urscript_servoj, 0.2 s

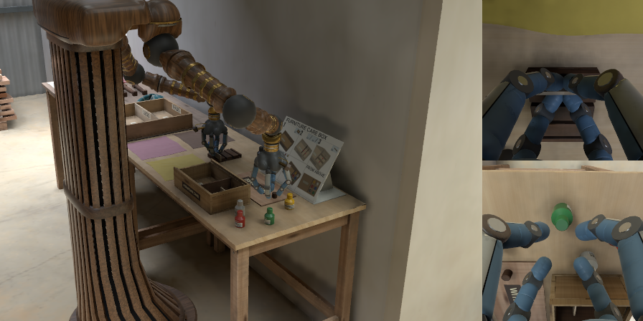R joints 86 77 -124 119 60 -69 -92, 449 -437 998, 0 0 -100, -71 71 0, 50, tips 0 -35 179, 35 0 179, 0 35 179, -35 0 179. L joints 59 52 -107 92 50 -77 -2, 605 268 892, 0 0 -100, -70 71 0, 6, tips 0 13 178, 12 1 177, -1 -13 178, -13 -2 178. Torso joints 599. Base. Camera -843 -2199 2045, 50 77 -39, 84 -54 1
servoj([1.5035, 1.3363, -2.1613, 2.0823, 1.0419, -1.2024, -1.6036]) # right
rq_move(190) # right
set_thumb([0.000, -0.035, 0.179]) # right
set_index([0.035, 0.000, 0.179]) # right
set_middle([0.000, 0.035, 0.179]) # right
set_ring([-0.035, 0.000, 0.179]) # right
servoj([1.0371, 0.9071, -1.8754, 1.6056, 0.8779, -1.3523, -0.0390]) # left
rq_move(247) # left
set_thumb([0.000, 0.013, 0.178]) # left
set_index([0.012, 0.001, 0.177]) # left
set_middle([-0.001, -0.013, 0.178]) # left
set_ring([-0.013, -0.002, 0.178]) # left
set_torso([0.599])
set_base([0.000, 0.000, 0.0000])

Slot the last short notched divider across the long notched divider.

rq_move(189) # right
servoj([1.0381, 0.9093, -1.8735, 1.6112, 0.8795, -1.3567, -0.0373]) # left
rq_move(255) # left
set_thumb([0.000, 0.002, 0.172]) # left
set_index([-0.002, -0.002, 0.169]) # left
set_middle([0.000, 0.002, 0.169]) # left
set_ring([0.004, 0.001, 0.168]) # left
set_base([0.000, 0.000, -0.0003])
